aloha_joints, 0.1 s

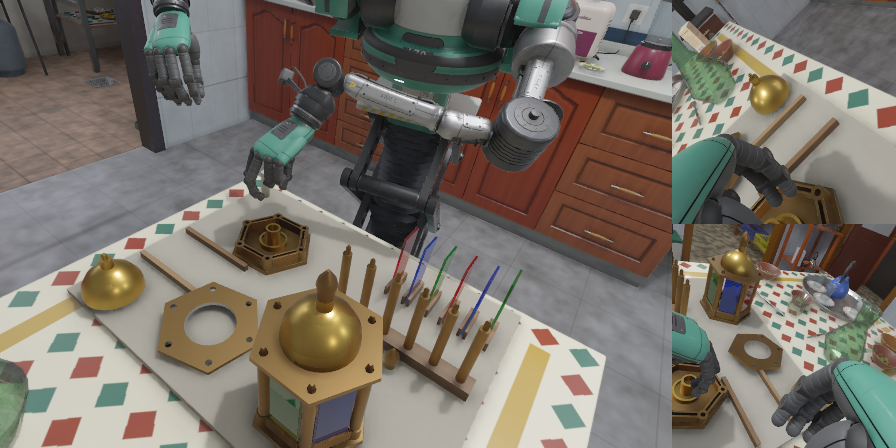R joints 41 99 -34 116 118 -46 -10, 453 -312 245, -2 27 -96, 89 44 10, 30, tips 15 24 124, 21 69 126, 4 69 125, -12 70 122, -28 72 109. L joints 71 8 -80 97 31 -79 62, 466 -147 111, 2 -2 -100, -91 41 -3, 39, tips 14 -20 124, 24 -73 125, 6 -74 126, -10 -40 66, -21 -39 60. Torso joints 229. Base. Camera 1015 194 515, -75 -28 -60, -41 91 10
[1.241, 0.148, -1.392, 1.698, 0.538, -1.372, 1.075, 0.40, 0.014, -0.020, 0.124, 0.024, -0.073, 0.125, 0.006, -0.074, 0.126, -0.010, -0.040, 0.066, -0.021, -0.039, 0.060, 0.721, 1.737, -0.585, 2.032, 2.064, -0.797, -0.176, 0.31, 0.015, 0.024, 0.124, 0.021, 0.069, 0.126, 0.004, 0.069, 0.125, -0.012, 0.070, 0.122, -0.028, 0.072, 0.109, 0.229, 0.000, 0.000, 0.000]

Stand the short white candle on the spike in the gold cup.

[1.222, 0.054, -1.422, 1.722, 0.520, -1.432, 1.102, 0.40, 0.015, -0.020, 0.124, 0.024, -0.073, 0.125, 0.006, -0.074, 0.126, -0.010, -0.040, 0.066, -0.021, -0.039, 0.060, 0.721, 1.737, -0.585, 2.032, 2.064, -0.797, -0.176, 0.31, 0.015, 0.025, 0.124, 0.021, 0.069, 0.126, 0.004, 0.069, 0.125, -0.012, 0.071, 0.122, -0.028, 0.072, 0.109, 0.229, 0.000, 0.000, 0.000]
